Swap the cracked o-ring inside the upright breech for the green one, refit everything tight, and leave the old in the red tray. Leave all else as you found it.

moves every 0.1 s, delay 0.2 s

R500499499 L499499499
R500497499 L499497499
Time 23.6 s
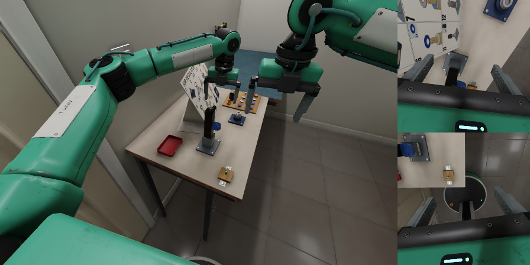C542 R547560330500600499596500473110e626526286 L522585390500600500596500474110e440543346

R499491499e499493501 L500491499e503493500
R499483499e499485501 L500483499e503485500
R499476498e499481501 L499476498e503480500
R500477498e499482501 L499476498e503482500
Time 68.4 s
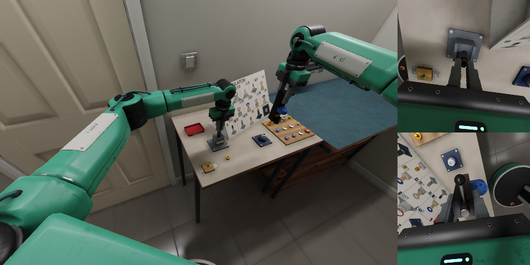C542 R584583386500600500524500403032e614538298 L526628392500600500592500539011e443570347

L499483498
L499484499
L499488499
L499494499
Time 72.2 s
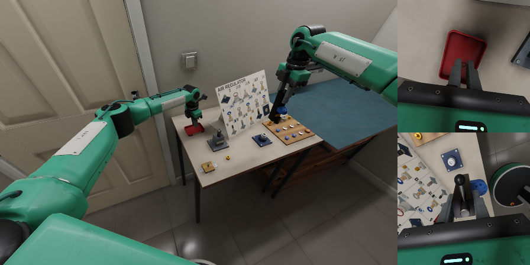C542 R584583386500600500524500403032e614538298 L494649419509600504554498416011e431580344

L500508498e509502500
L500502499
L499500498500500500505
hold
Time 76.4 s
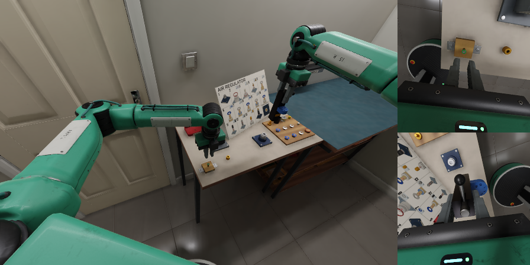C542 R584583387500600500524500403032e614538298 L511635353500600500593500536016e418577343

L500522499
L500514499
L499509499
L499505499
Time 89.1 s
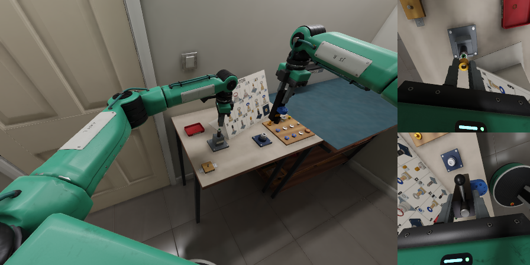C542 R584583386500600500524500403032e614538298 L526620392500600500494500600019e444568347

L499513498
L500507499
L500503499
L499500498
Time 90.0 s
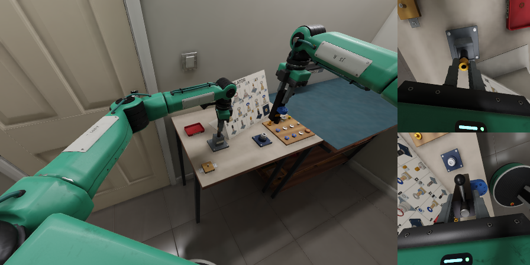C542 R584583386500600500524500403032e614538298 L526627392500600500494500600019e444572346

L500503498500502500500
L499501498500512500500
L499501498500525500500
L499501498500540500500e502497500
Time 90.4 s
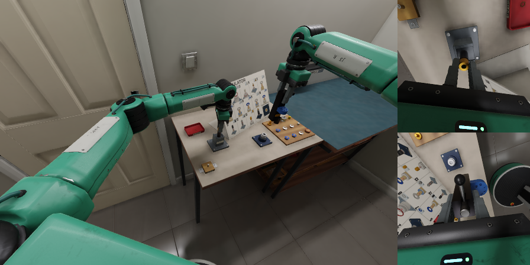C542 R584583386500600500524500403032e614538298 L526628392500600500497500600019e444573346

L499501498500552500500
L499501498500556500500
L499501498499558500500e503497500
L499501498499558500500
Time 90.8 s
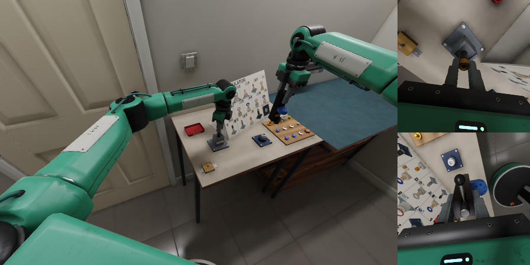C542 R584583386500600500524500403032e614538298 L526628392500600500566500575019e444572347

L499501498500558500500
L499501498500558500500
L499501499499558500500e504497500
L499501499499558500500
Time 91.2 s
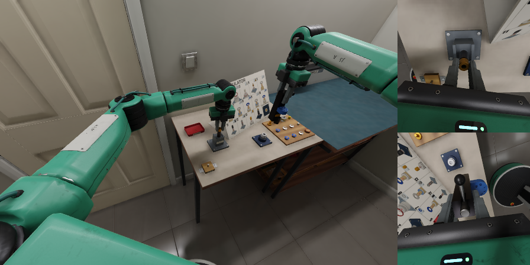C542 R584583387500600500524500403032e614538298 L526628392500600500600500508019e443571347

L499501499500557500500
L499501499500558500500
L499501499500558500500e503497500
L499501499500558500500
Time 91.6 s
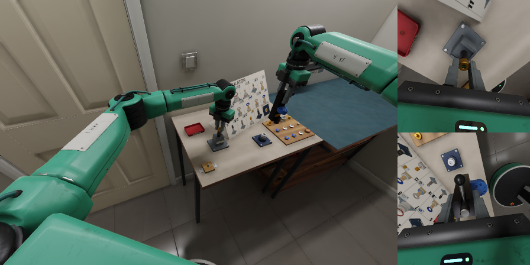C542 R584583387500600500524500403032e614538298 L526628392500600500571500429019e443570347

L500501499500558500500
L500501499500558500500
L500501499500558500500e504497500
L500501499500558500500
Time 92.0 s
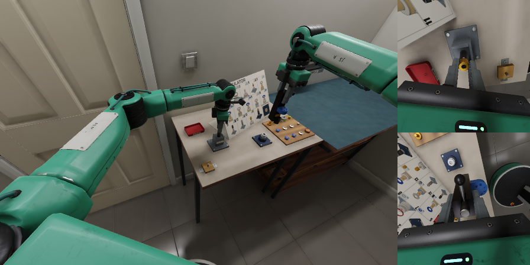C542 R584583387500600500524500403032e614538298 L526628392500600500480500402019e444569347

L500501499500558500500
L500501499500557500500
L500501499500558500500e505500500
L500501498500558500500
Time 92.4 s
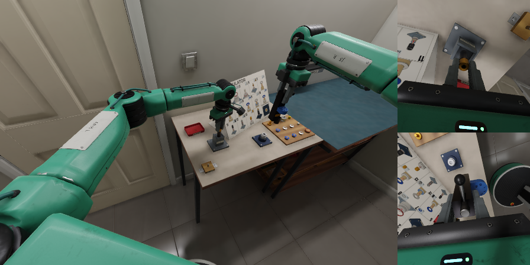C542 R584583387500600500524500403032e614538298 L526628392500600500412500452019e444568347

L500501498500558500500
L500501498499558500500e505500500
L500501498499556500500
L500501498500545500500
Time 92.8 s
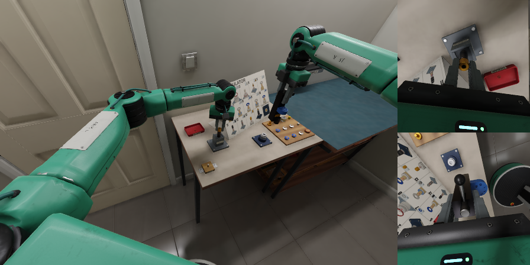C542 R584583386500600500524500403032e614538298 L526629392500600500404500527019e444568347

L500500498500533500500
L500500498500518500500
hold
hold
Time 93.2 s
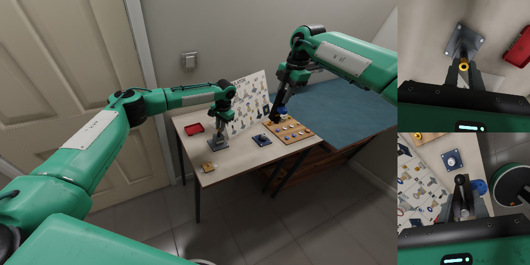C542 R584583386500600500524500403032e614538298 L526628392500600500436500577018e444567347

L499500498500500500510
L499499498500498500508
L499499498500487500500e504498500
L499498499500474500500
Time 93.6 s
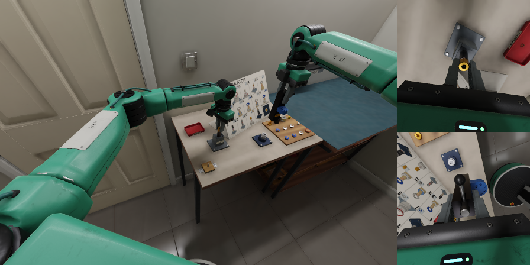C542 R584583386500600500524500403032e614538298 L526628392500600500438500578026e444567347

L499498499500460500500
L499499498500449500500
L499499499501444500500e504501500
L499499499501443500500
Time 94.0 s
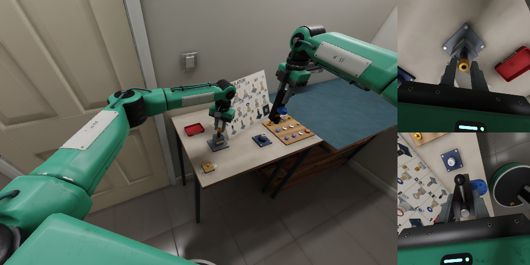C542 R584583386500600500524500403032e614538298 L526629392500600500405500531026e444568347

L500498499500443500500
L499499498500443500500e505503500
L499499498501443500500
L499498499501443500500
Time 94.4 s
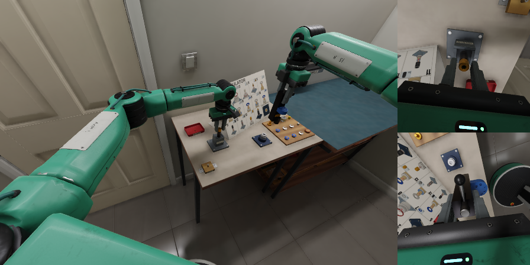C542 R584583386500600500524500403032e614538298 L526629392500600500415500447026e444568347

L499499499500442500500e506503500
L500499499500443500500
L500498499500442500500e503501499
L499499498500442500500
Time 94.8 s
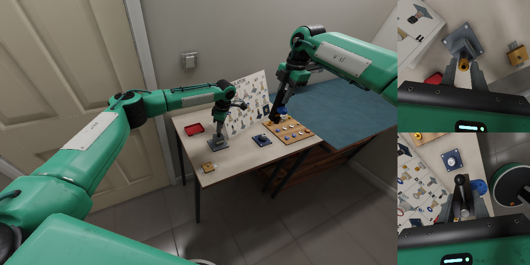C542 R584583386500600500524500403032e614538298 L526629392500600500485500401026e444569347

L499499499501442500500
L499499499501443500500e505503500
L499498499500443500500
L500498498500443500500e504503499
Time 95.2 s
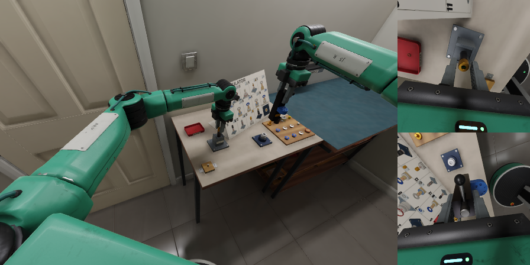C542 R584583386500600500524500403032e614538298 L526628392500600500567500426026e444569347

L500500498500444500500
L499499499501443500500e504501500
L499499499501443500500
L499498498501443500500
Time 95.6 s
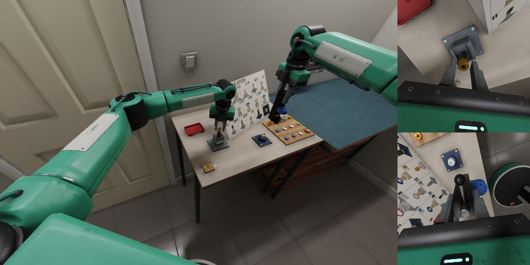C542 R584583386500600500524500403032e614538298 L526629392500600500600500492026e444570347

L499499498500443500500e504505499
L499499499500443499500
L500499499501443499500e504503500
L499499499501445500500
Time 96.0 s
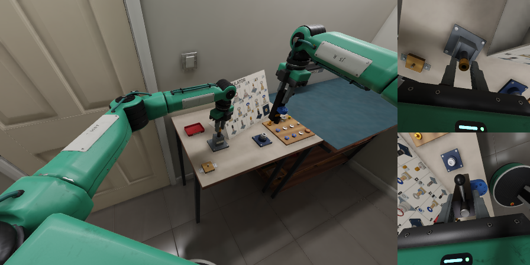C542 R584583386500600500524500403032e614538298 L526628392500600500570501571026e444571347

L499498499500455500500
L499499498500468500486
L500499498500483500500
hold
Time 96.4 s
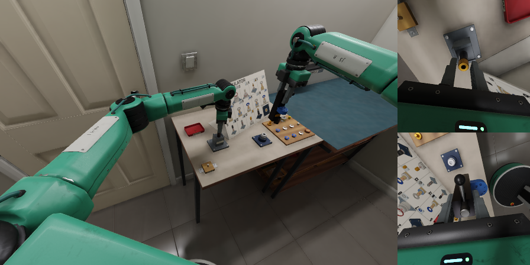C542 R584583386500600500524500403032e614538298 L526628392500600500503500600026e444573346

L500499499501499500500
L499499499501502500500
L499499499500512500500
L499499499500525500500e504495501
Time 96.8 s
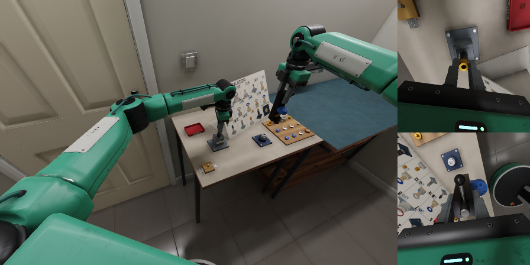C542 R584583386500600500524500403032e614538298 L526628392500600500494500600019e444573346

L500499499500540500500
L500499499499551500500
L500499499499556500500
L500499499500557500500e503497500
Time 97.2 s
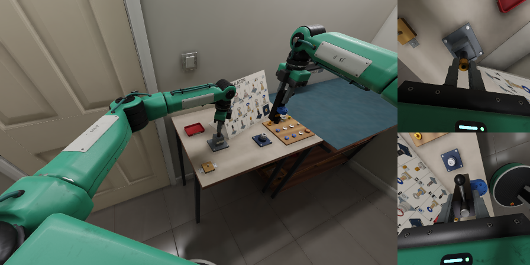C542 R584583386500600500524500403032e614538298 L526628392500600500549500587019e444572347

L500499499500557500500
L499499499500557500500
L499499498500558500500e502498500
L499499498499557500500
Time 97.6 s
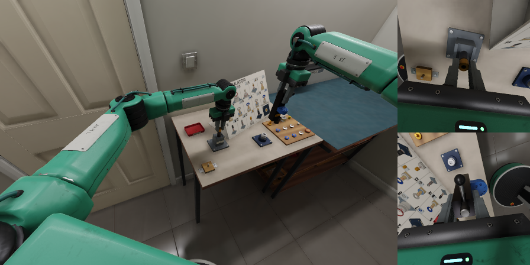C542 R584583386500600500524500403032e614538298 L526628392500600500598500518019e444571347

L500499498499558500500
L500499498500557500500e504498500
L500499498500557500500
L500499499499554500500
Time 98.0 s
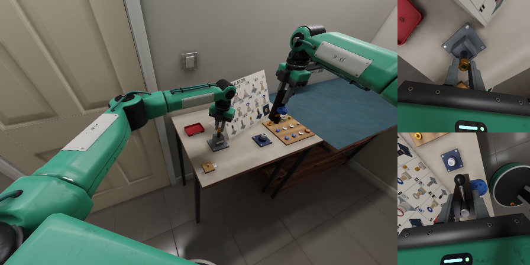C542 R584583386500600500524500403032e614538298 L526628392500600500577500436019e444569347

L499499499500541500500
L499499499500527500500e504499500
L499499499500520500500
L500499499500519500500
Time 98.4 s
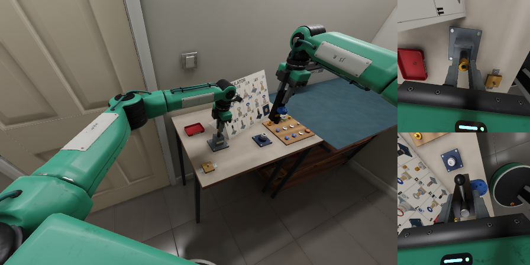C542 R584583386500600500524500403032e614538298 L526629392500600500524500403019e444569347

L500499499500519500500
L500499498500521500500
L499499498500535500500e503499500
L499499498500549500500
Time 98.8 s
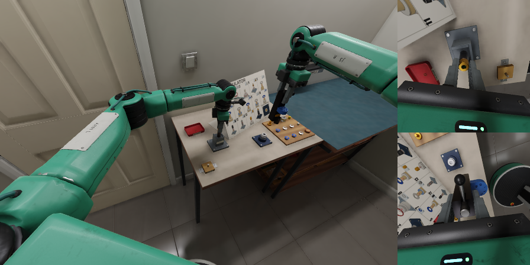C542 R584583386500600500524500403032e614538298 L526629392500600500494500400019e444569347

L499499498499556500500e504498500
L499499499499557500500
L500499499500557500500
L500499499500557500500e505498500
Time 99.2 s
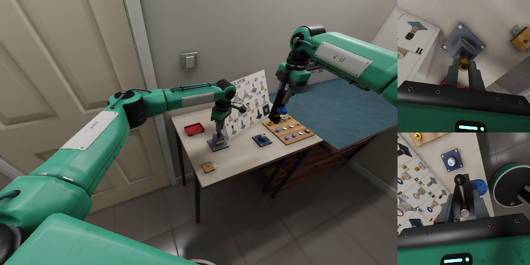C542 R584583386500600500524500403032e614538298 L526628392500600500431500427019e444568347

L500499499500557500500
L500499499500557500500
L499499499499557500500
L499499499500555500500e503499500
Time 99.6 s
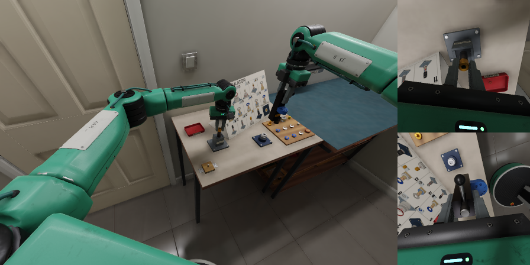C542 R584583386500600500524500403032e614538298 L526629392500600500400500505019e444567347

L500499499500546500500
L500499499500532500500
L500499499500517500500
L500499499500506500500
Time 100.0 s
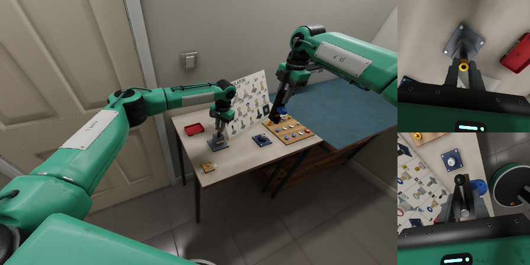C542 R584583386500600500524500403032e614538298 L526629392499600500430500572019e444567347

hold
hold
L500499499500499499510
L500499499500500499508
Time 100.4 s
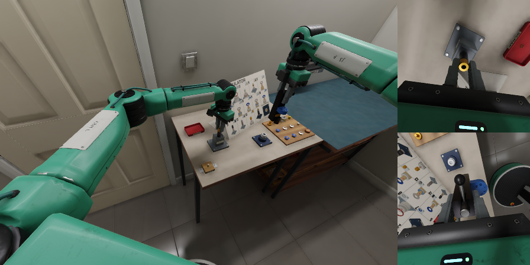C542 R584583386500600500524500403032e614538298 L526629392499600500438500578019e444567347

L499499498500500500500
L499499498
L499499499500498500500
L499499499500488500500
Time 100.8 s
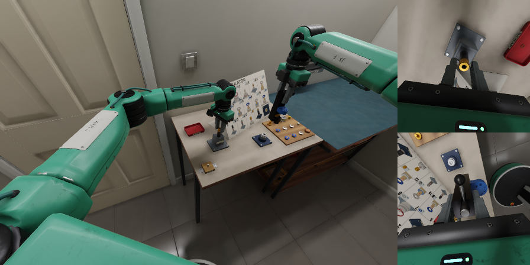C542 R584583386500600500524500403032e614538298 L526629392500600500438500578027e444567347

L499499498501475500500e503500500
L499499498501460500500
L499498499500449500500
L499499499500443500500e505500500
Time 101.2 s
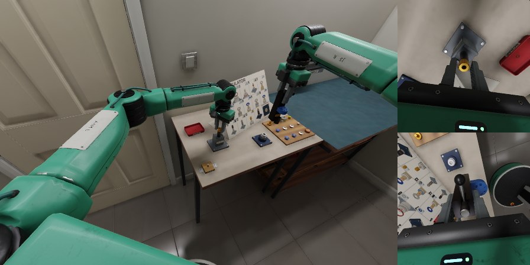C542 R584583386500600500524500403032e614538298 L526629392500600500419500559027e444567347

L500499499501442500500
L500498499501443500500
L499499498500443500500
L499499498500443500500e503503499
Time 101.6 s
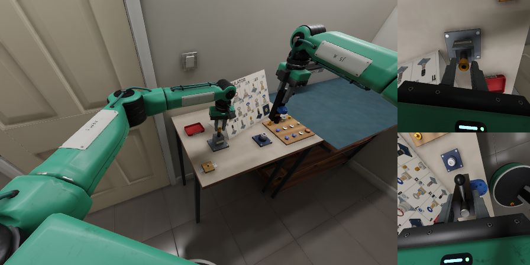C542 R584583386500600500524500403032e614538298 L526628392500600500403500478027e444567347

L499499499500442500500
L499498499501442500500e504501500
L499499498501443500500
L499498499500443500500
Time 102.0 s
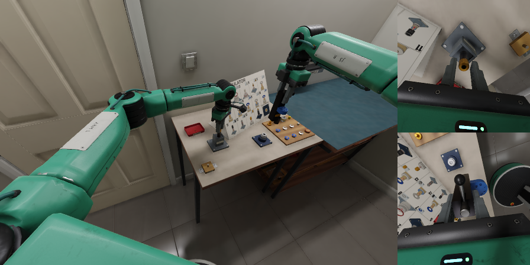C542 R584583386500600500524500403032e614538298 L526629392500600500465500406027e443568347

L499499499500443500500e506502500
L500499499500442500500
L500499498500443500500
L499499498500443500500e505504500
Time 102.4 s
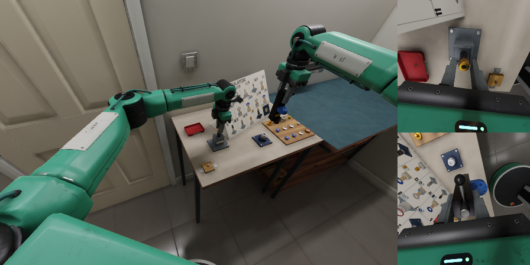C542 R584583386500600500524500403032e614538298 L526629392500600500539500408027e444569347

L499499499501443500500
L499499499501443500500e504502500
L499499499500443500500
L499498499500443500500
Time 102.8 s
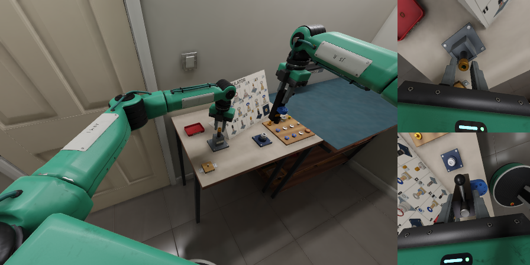C542 R584583386500600500524500403032e614538298 L526629392500600500598500481027e444570347

L500499498501443500500e503503499
L500499498501443500500
L499498499501443500500
L499499499500443500500e503503499
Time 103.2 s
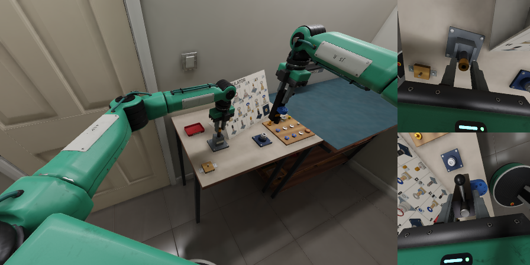C542 R584583386500600500524500403032e614538298 L526629392500600500584500554027e444571346

L499499499500444500500
L499499499501455500500
L500499498501468500500
L500499498500483500500
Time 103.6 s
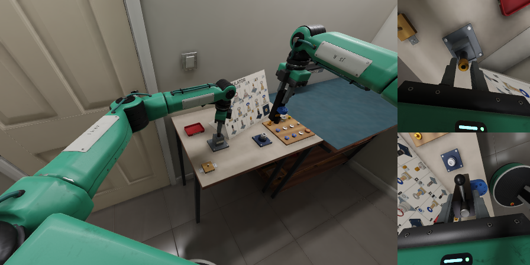C542 R584583386500600500524500403032e614538298 L526628392500600500516500599027e444572346

L499499499500494500500
L499499499
hold
L499499498500501500486
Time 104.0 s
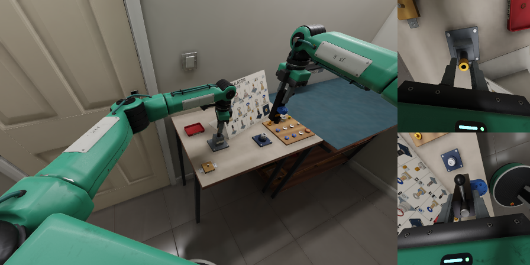C542 R584583386500600500524500403032e614538298 L526629392500600500493500600027e444573346

hold
hold
hold
L499499499500502500500
L499499499500511500500
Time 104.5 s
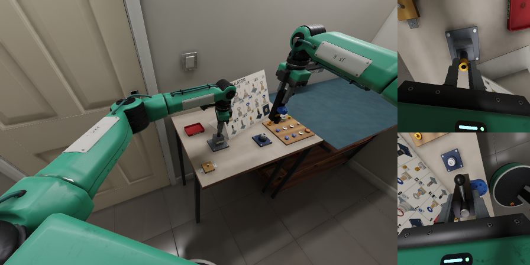C542 R584583386500600500524500403032e614538298 L526629392500600500494500600019e444573346

L499499499500523500500e503496500
L499499499500537500500
L499499499500549500500
L499499499500554500500
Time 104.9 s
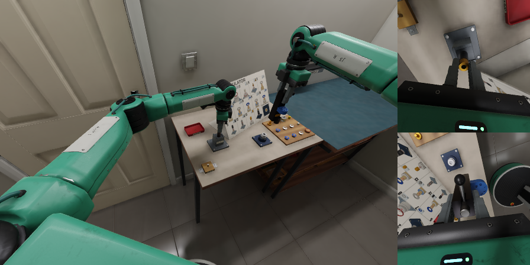C542 R584583386500600500524500403032e614538298 L526629392500600500519500598019e444572346

L499499499500555500500e502496500
L499499499499555500500
L499499499499556500500
L499499499500555500500e503499500
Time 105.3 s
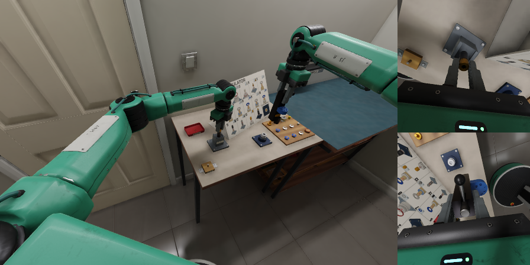C542 R584583386500600500524500403032e614538298 L526629392500600500584500554019e444571347

L499499499500552500500
L500499499500539500500
L500499499500525500500
L500499499500520500500e505499500
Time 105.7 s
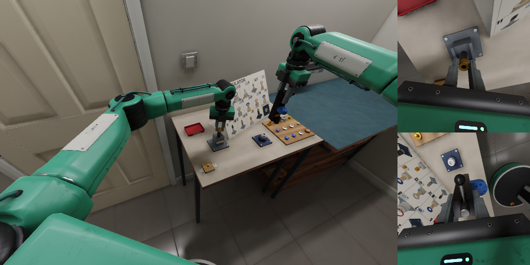C542 R584583386500600500524500403032e614538298 L526629392500600500599500484019e443570347

L500499499500518500500
L500499499500518500500
L500499499500521500500
L500499499500533500500e504498500
